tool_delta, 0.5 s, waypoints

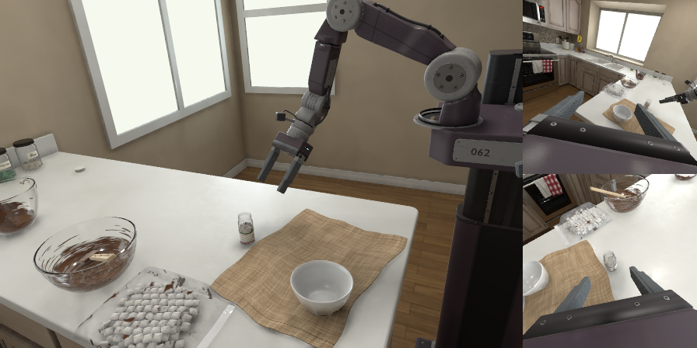R -8 453 923, -55 75 -37, -57 -2 82, 85. L 401 267 468, -97 25 4, 4 1 100, 110. Camera 613, -3 42 91, 100 8 0

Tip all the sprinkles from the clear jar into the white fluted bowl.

R494502568502501501500 L500499500500500500500
